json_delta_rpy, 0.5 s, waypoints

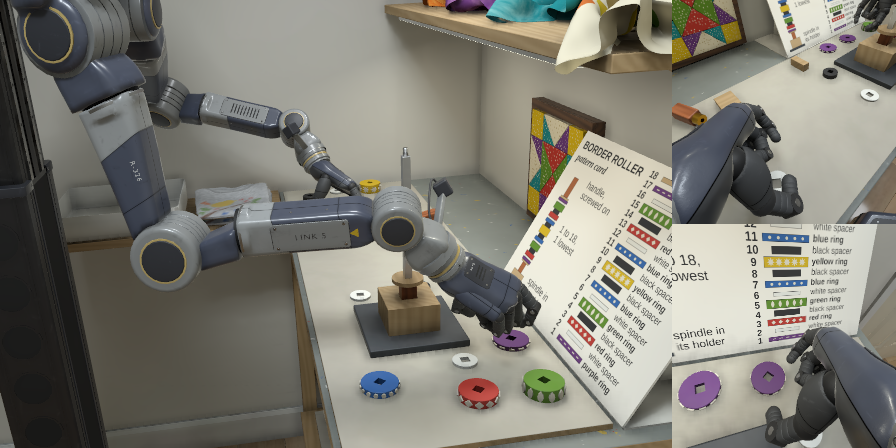R 607 -273 57, 22 40 -89, 84 -54 -3, 38, tips 15 10 114, 15 83 115, 6 44 75, -10 40 66, -22 39 60. L 432 169 57, -20 -49 -85, -93 38 0, 27, tips 16 -18 106, 16 -76 108, 7 -44 74, -10 -40 66, -22 -39 59. Base. Camera 290 -1111 544, 10 93 -35, 99 -13 -5

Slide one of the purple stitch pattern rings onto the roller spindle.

{"right": {"position": {"x": 6.1, "y": 5.8, "z": -6.8}, "rotation": {"roll": -0.3, "pitch": -2.0, "yaw": -7.2}, "grip": 0.41, "thumb": {"thumb_x": -0.1, "thumb_y": -0.2, "thumb_z": 0.0}, "index": {"index_x": 0.2, "index_y": -0.8, "index_z": 0.0}, "middle": {"middle_x": 0.0, "middle_y": 0.0, "middle_z": -0.1}, "ring": {"ring_x": -0.2, "ring_y": -0.1, "ring_z": 0.5}, "little": {"little_x": 0.4, "little_y": 0.0, "little_z": 0.2}}, "left": {"position": {"x": -9.0, "y": 40.0, "z": -11.6}, "rotation": {"roll": 3.7, "pitch": -1.6, "yaw": -3.0}, "grip": 0.29, "thumb": {"thumb_x": 0.0, "thumb_y": 0.1, "thumb_z": 0.6}, "index": {"index_x": -0.3, "index_y": 0.3, "index_z": -0.5}, "middle": {"middle_x": 0.0, "middle_y": 0.2, "middle_z": -0.2}, "ring": {"ring_x": -0.1, "ring_y": 0.0, "ring_z": 0.2}, "little": {"little_x": 0.7, "little_y": -0.4, "little_z": -0.2}}, "base": {"forward": 0.0, "left": 0.3, "turn_left": 0.0}}
